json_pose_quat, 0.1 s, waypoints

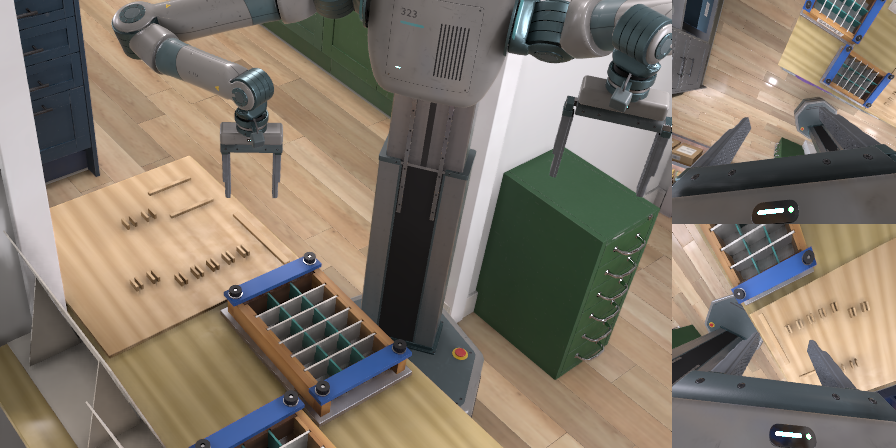R 366 -312 1075, 0 1 -100, 35 -94 -1, 90. L 575 358 1454, 0 0 -100, 0 -100 0, 128. Base. Camera 1837 224 2320, -74 -17 -65, -28 96 7
{"right": {"position": [0.366, -0.312, 1.075], "rotation": [0.006, -0.984, -0.176, 0.000], "gripper": 0.090}, "left": {"position": [0.575, 0.358, 1.454], "rotation": [0.000, 1.000, 0.000, -0.001], "gripper": 0.128}, "base": [0.000, 0.000, 0.000]}

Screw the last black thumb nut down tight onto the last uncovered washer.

{"right": {"position": [0.367, -0.314, 1.074], "rotation": [0.001, -0.984, -0.176, 0.002]}, "left": {"position": [0.576, 0.358, 1.455]}}
